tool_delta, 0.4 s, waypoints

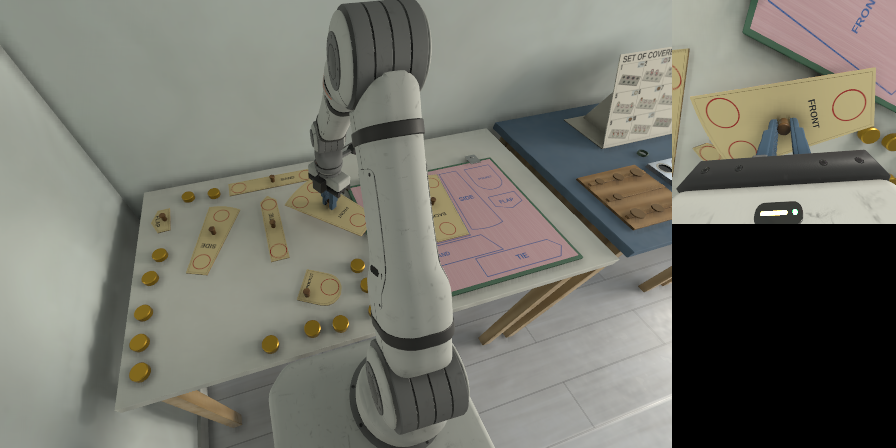R -19 644 589, 0 100 -1, 72 0 -69, 17. Base. Camera 718, 0 78 62, 100 0 0

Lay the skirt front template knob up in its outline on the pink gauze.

R526526500500500446497 B500500500
